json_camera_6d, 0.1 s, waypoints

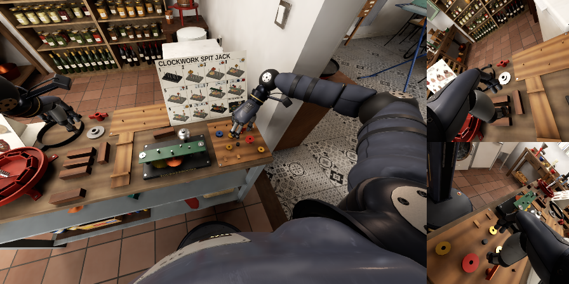R 124 -41 632, 0 62 78, -81 46 -37, 52, tips 15 13 124, 24 80 126, 6 80 125, -10 40 66, -22 39 60. L -449 -56 477, 0 57 82, 55 68 -48, 37, tips 15 -21 124, 23 -73 125, 6 -73 125, -10 -41 66, -21 -39 59. Base. Camera 1403, 0 -58 -82
{"right": {"position": [0.124, -0.041, 0.632], "rotation": [0.592, 0.631, -0.501, -0.806, 0.464, -0.368], "gripper": 0.052, "thumb": [0.015, 0.013, 0.124], "index": [0.024, 0.080, 0.126], "middle": [0.006, 0.080, 0.125], "ring": [-0.010, 0.040, 0.066], "little": [-0.022, 0.039, 0.060]}, "left": {"position": [-0.449, -0.056, 0.477], "rotation": [0.835, -0.451, 0.316, 0.550, 0.685, -0.478], "gripper": 0.037, "thumb": [0.015, -0.021, 0.124], "index": [0.023, -0.073, 0.125], "middle": [0.006, -0.073, 0.125], "ring": [-0.010, -0.041, 0.066], "little": [-0.021, -0.039, 0.059]}, "base": [0.000, 0.000, 0.000]}

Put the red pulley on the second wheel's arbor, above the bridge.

{"right": {"position": [0.168, -0.038, 0.662], "rotation": [0.566, 0.664, -0.488, -0.824, 0.443, -0.354], "gripper": 0.046, "thumb": [0.015, 0.016, 0.124], "index": [0.024, 0.077, 0.125], "middle": [0.006, 0.079, 0.125], "ring": [-0.009, 0.040, 0.066], "little": [-0.021, 0.040, 0.059]}, "left": {"position": [-0.449, -0.056, 0.477], "rotation": [0.841, -0.442, 0.311, 0.541, 0.690, -0.481], "gripper": 0.037, "thumb": [0.015, -0.021, 0.124], "index": [0.023, -0.073, 0.125], "middle": [0.006, -0.073, 0.125], "ring": [-0.010, -0.040, 0.065], "little": [-0.022, -0.039, 0.058]}, "base": [0.000, 0.000, 0.000]}
